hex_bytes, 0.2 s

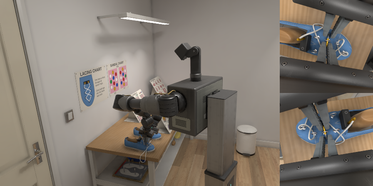R 3 794 1498, -43 81 -40, -87 -25 43, 9. L -12 781 1462, -12 94 32, 88 25 -41, 4. Base. Camera 852, -2 25 97, 100 7 0

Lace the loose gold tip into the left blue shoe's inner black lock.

808802805800800800FF57FA7FD7FE800800800FFF800800800
